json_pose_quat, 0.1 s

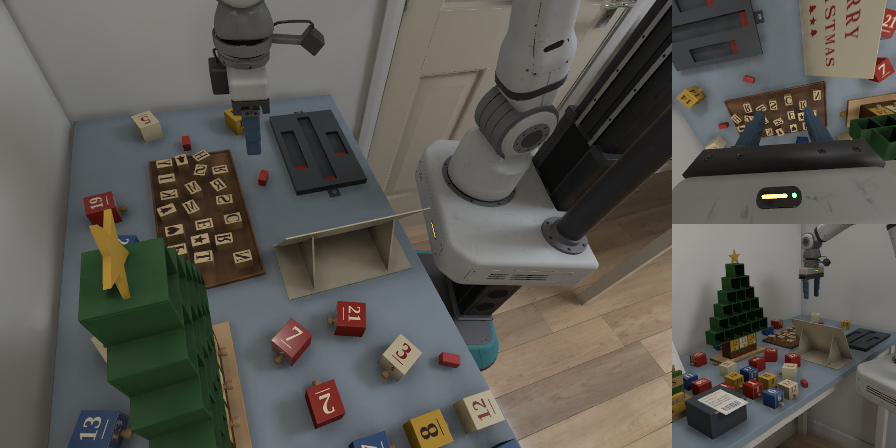R 532 106 219, -1 0 -100, -21 98 0, 56. Base. Camera 463 564 601, -11 -60 -79, -99 4 11
{"arm": {"position": [0.532, 0.106, 0.219], "rotation": [0.003, 0.105, -0.994, 0.000], "gripper": 0.056}, "base": [0.000, 0.000, 0.000]}

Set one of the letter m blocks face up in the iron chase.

{"arm": {"position": [0.575, 0.104, 0.165], "rotation": [-0.001, 0.187, -0.982, 0.001], "gripper": 0.038}}
